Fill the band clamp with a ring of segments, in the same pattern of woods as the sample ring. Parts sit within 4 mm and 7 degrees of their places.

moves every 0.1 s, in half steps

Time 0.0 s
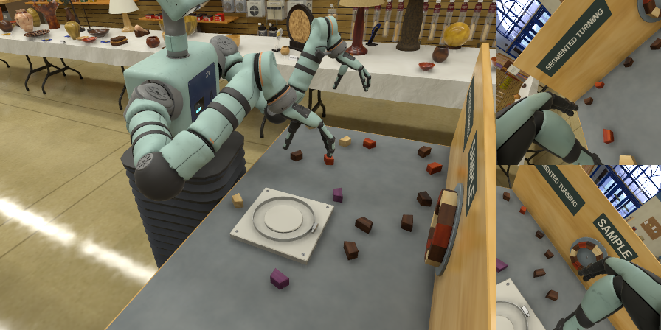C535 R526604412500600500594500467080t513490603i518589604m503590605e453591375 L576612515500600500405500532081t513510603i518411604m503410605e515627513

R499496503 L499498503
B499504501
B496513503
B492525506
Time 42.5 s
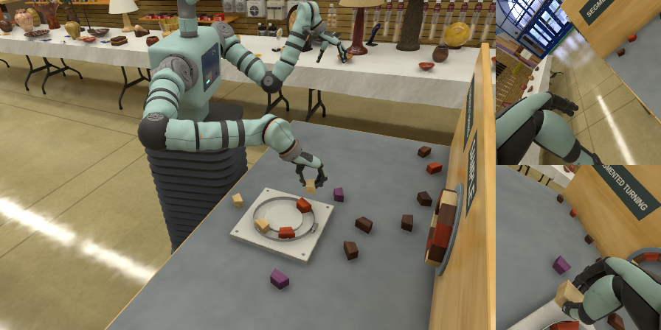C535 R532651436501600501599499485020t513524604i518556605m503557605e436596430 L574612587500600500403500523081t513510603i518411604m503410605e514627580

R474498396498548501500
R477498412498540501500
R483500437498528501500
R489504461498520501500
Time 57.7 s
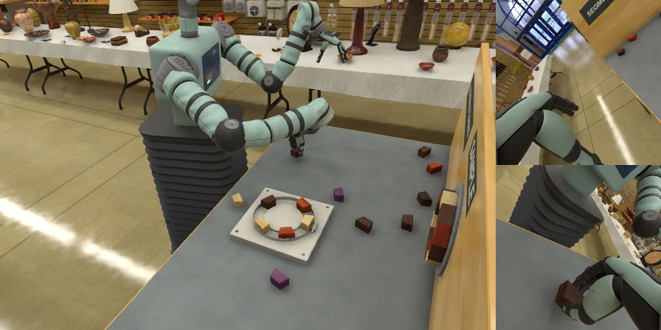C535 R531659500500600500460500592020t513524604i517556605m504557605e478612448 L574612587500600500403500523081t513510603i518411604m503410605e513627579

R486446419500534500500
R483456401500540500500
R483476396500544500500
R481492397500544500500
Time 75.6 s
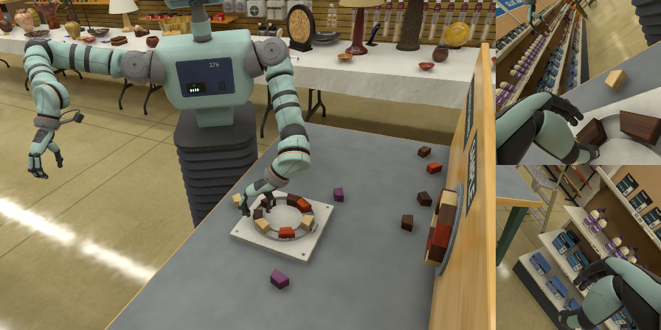C535 R352628444500600500463500407041t512512604i517566605m504567605e325568530 L495656422501600499600500504041t513488605i517434605m503434605e527640487

L503434503
L503424503
L502414504e521458473
L501420502
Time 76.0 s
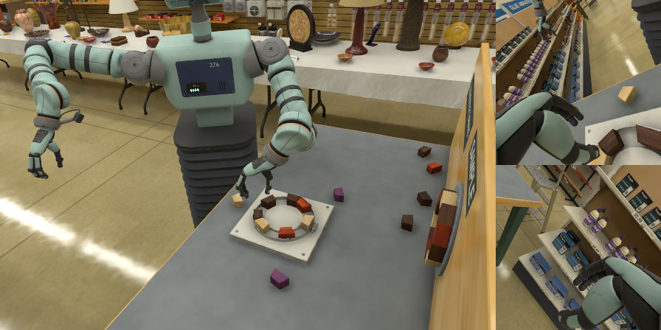C535 R352628444500600500463500407041t512512604i517566605m504567605e325568530 L495639422501600499600499504041t513488605i517434605m503434605e532633482

L501442502
L503464503
L503484503
hold
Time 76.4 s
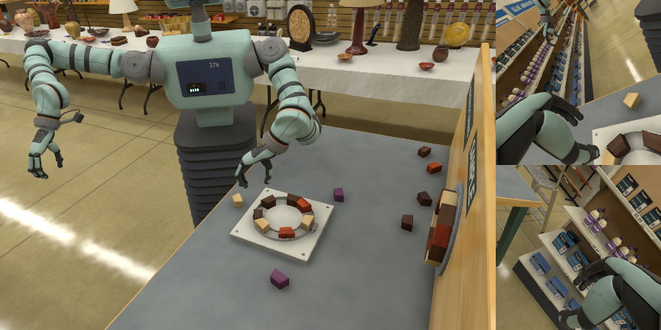C535 R352628444500600500463500407041t512512604i517566605m504567605e325568530 L496633422501600499600499504041t513488605i517434605m503434605e535627479

hold
B499501500
B492504500
B481510502
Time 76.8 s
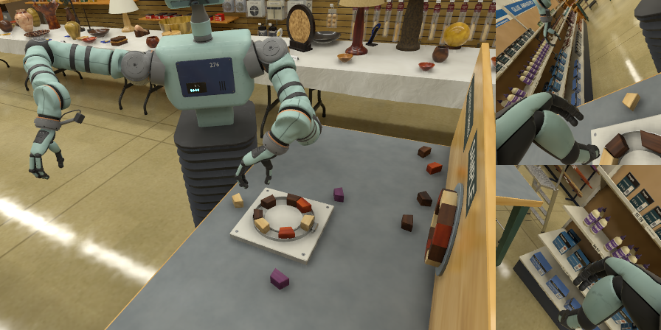C535 R352629444500600501463500407041t512512604i517566605m504567605e326568531 L496634422501600500600499504041t513488605i517434605m503434605e536627480

B476514503
B480511502
hold
hold
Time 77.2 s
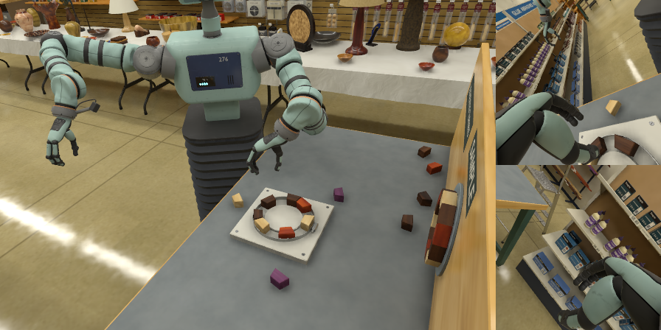C535 R359626455499600499464499407041t512512604i517566605m504567605e330568538 L503632434500600498600500504041t513488605i517434605m503434605e541627489

hold
hold
hold
hold
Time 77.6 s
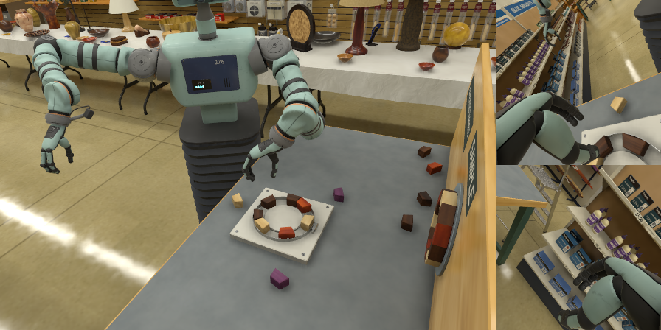C535 R357629451500600500464500407041t512512604i517566605m504567605e330568538 L500633430501600500600499504041t513488605i517434605m503434605e540627488

hold
hold
hold
hold
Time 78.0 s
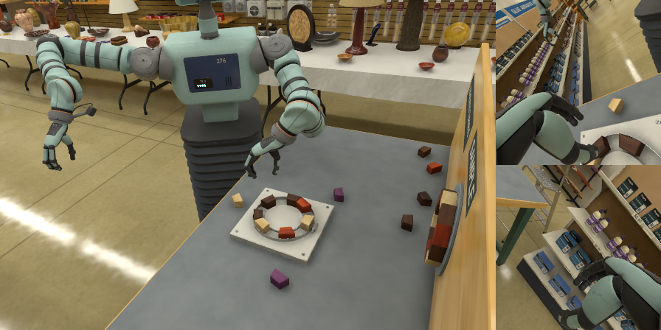C535 R357628452500600500464500407041t512512604i517566605m504567605e330568538 L501633431500600499600500504041t513488605i517434605m503434605e540627489

L518502496500486500500
L540504498500468500500
L561506495500452500500
L576510489500438500500e522530530
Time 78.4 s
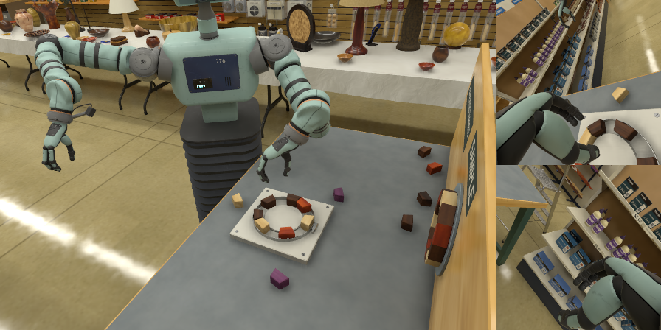C535 R357628452500600500464500407041t512512604i517566605m504567605e330568538 L509635430501600500596499526041t513488605i517434605m503434605e544631492

L583514485500430500500e516532532
L586514482500428500500e518530531
L588514481500426500500e519524529
L589514483499426498500e517522528
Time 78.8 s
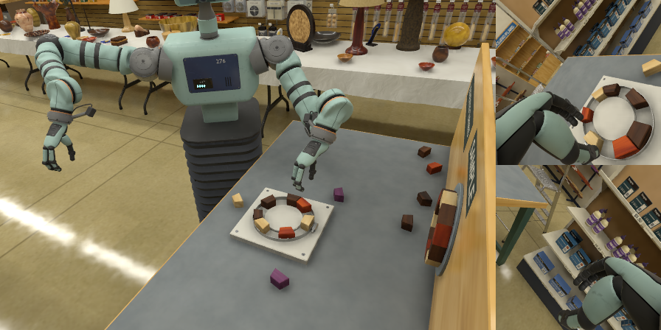C535 R357629452500600500464500407041t512512604i517566605m504567605e330568538 L528638426500600501568500573041t513488605i517434605m503434605e549637499

L589514485499426498500e513516525
L589514485499424498500e511512519
L589514483499424498500e510508513
L589516483499426498500e508504508
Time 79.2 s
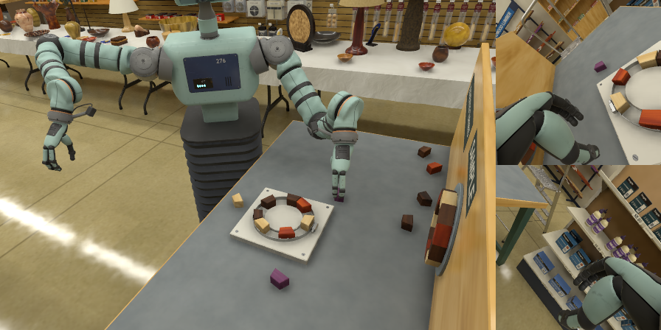C535 R357628452500600500464500407041t512512604i517566605m504567605e330568538 L550642422500600501510499600041t513488605i517434605m503434605e552640504

L589516483500426500500
L588514481499424498500
L589514483499424498500
L589516483499424498500
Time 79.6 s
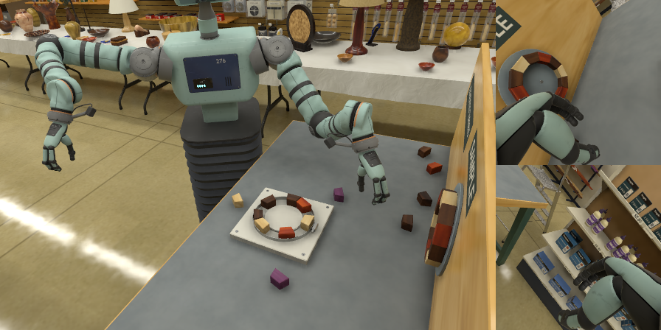C535 R357628452500600500464500407041t512512604i517566605m504567605e330568538 L570646418499600501454499589041t513488605i517434605m503434605e553638503

L589522483499424498500
L587532484499426498500
L576542484499434498500
L564546487499444498500
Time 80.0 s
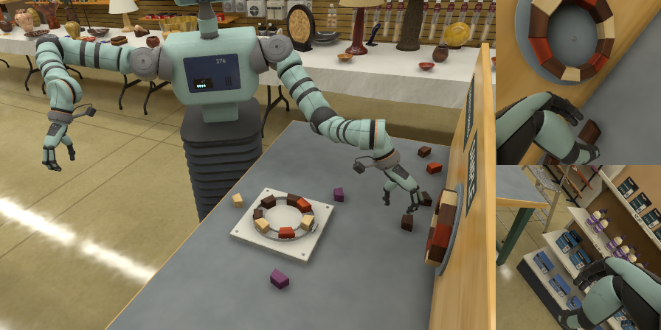C535 R357628452500600500464500407041t512512604i517566605m504567605e330568538 L586653414499600500418499557041t513488605i517434605m503434605e553632497

L547536492499460498500
L529522496499474498500
L515508500499486498500
hold
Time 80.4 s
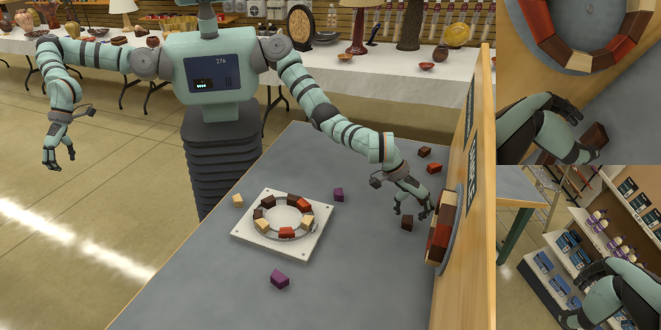C535 R357628452500600500464500407041t512512604i517566605m504567605e330568538 L594659413499600500407500537041t513488605i517434605m503434605e553627494

hold
hold
hold
hold
L499514503t500494500i501506500m500505500
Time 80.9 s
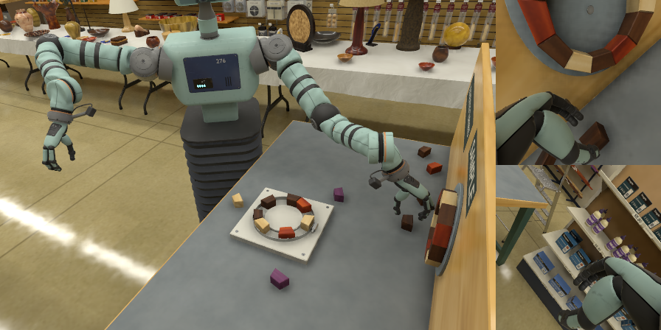C535 R357628452500600500464500407041t512512604i517566605m504567605e330568538 L594660413500600500407500537041t513488605i517434605m503434605e553627494

L500530504t500488500i501511500m500511500
L502526505t500487500i500512500m500512500
L502514504t500498500i500502500m500501500
L501506502t501492498i499505498m500502499
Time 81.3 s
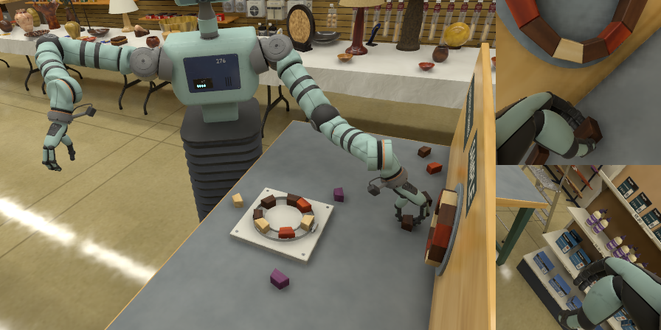C535 R357628452500600500464500407041t512512604i517566605m504567605e330568538 L594665413500600500407500537024t513479605i518443606m503442605e552628494

Lt501484495i500510497m500504498
Lt502479493i499514496m501507498
hold
Lt502481494i499514496m500507498
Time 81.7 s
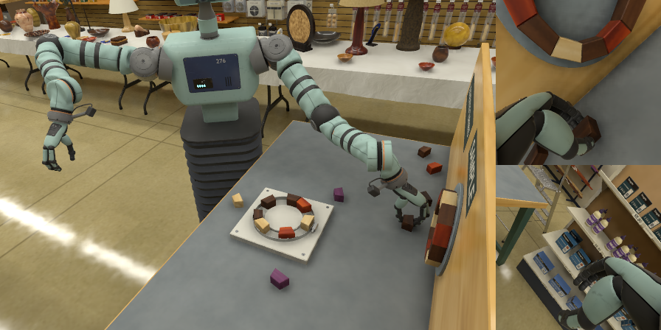C535 R357628452500600500464500407041t512512604i517566605m504567605e330568538 L594666413500600500407500537020t513476604i517444605m504443605e552628494

L500494504m500507498
L500482504
L496470502t502480493
L473454499500506500500
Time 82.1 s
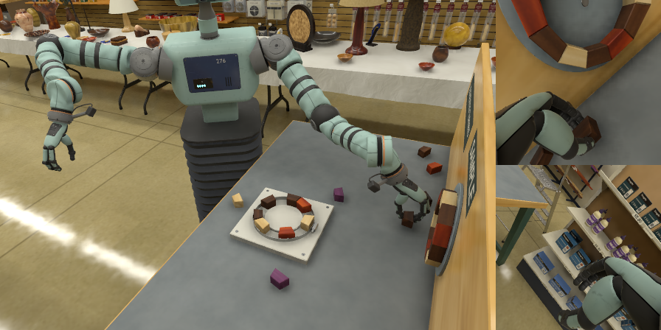C535 R357628452499600500464500407041t512512604i517566605m504567605e330568538 L593661413500600500407500538020t513476604i517445605m503444605e552628494

L445446498502514499500
L415446496500522500500e471518499
L394454492500528500500e462520499
L385474492500530500500e455522496
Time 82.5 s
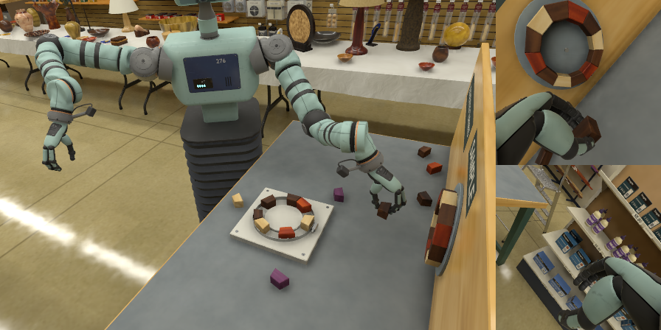C535 R357628452499600500464500407041t512512604i517566605m504567605e330568538 L572651411500600500416500554020t513476604i517444605m503444605e546632494

L385490492500530500500e454520499
L385496492500530500500e454516499
L385498492501530502500e455512496
L387500491501530502500e456510495
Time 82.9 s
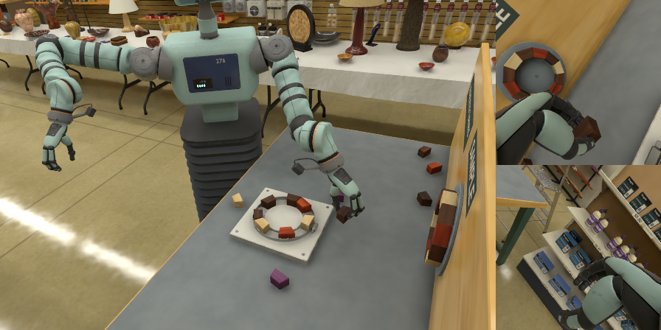C535 R357628452500600500464500407041t512512604i517566605m504567605e330568538 L547651408501600500431500572020t513476604i517444605m503444605e535637494

L389498492501528502500e458504494
L401496493501526502500e469498494
L417496495500522500500e486494493
L442502497498516501500e494494496
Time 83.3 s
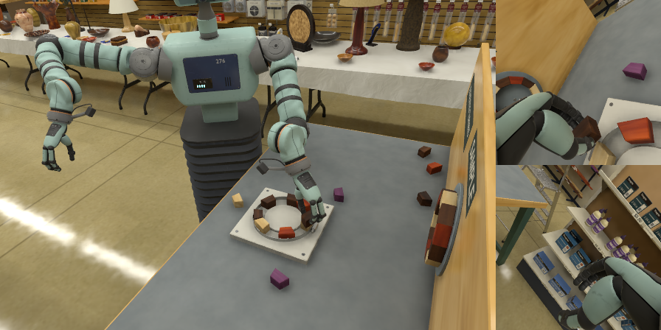C535 R357628452500600500464500407041t512512604i517566605m504567605e330568538 L525651406501600500445501584020t513476604i517444605m503444605e529637493

L464506498499510503500e493498499
L483504501
hold
hold
hold
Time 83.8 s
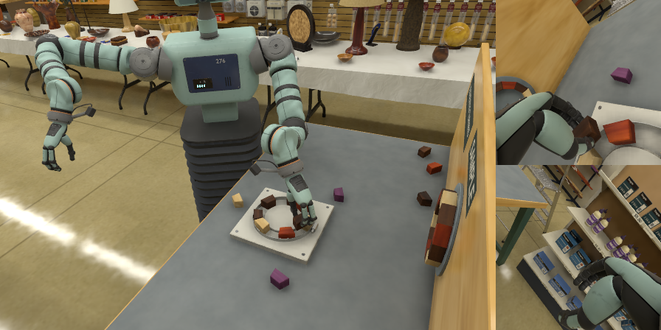C535 R357628452500600500464500407041t512512604i517566605m504567605e330568538 L522652406500600500448500585020t513476604i517444605m503444605e527637493

R502496504
hold
L503496503500502500500
hold
L503498503
hold
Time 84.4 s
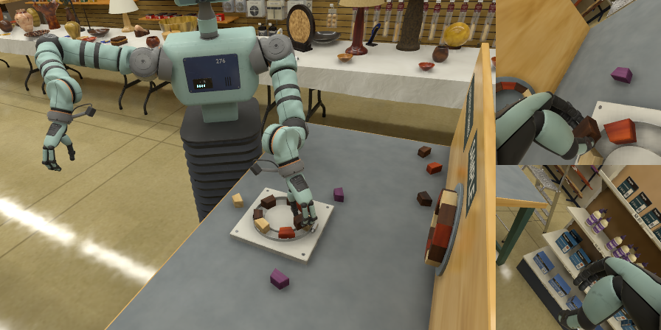C535 R357628452500600500464500407041t512512604i517566605m504567605e330568538 L522652406500600500448500586020t513476604i517444605m503444605e528637493

hold
L501514502
L499528503499498503500
L497524508
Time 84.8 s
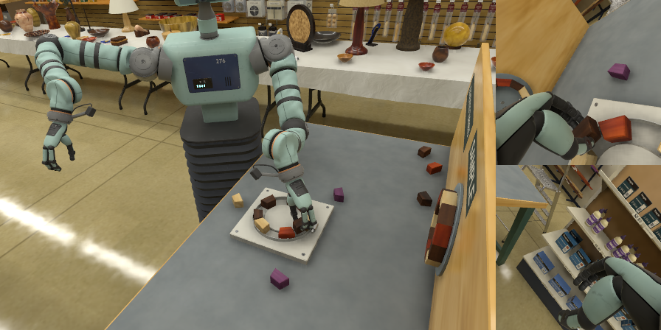C535 R357628452500600500464500407041t512512604i517566605m504567605e330568538 L522656406499600500448500585020t513476604i517444605m503444605e528638494

L496512511
L500510509
L501514506
L501514502
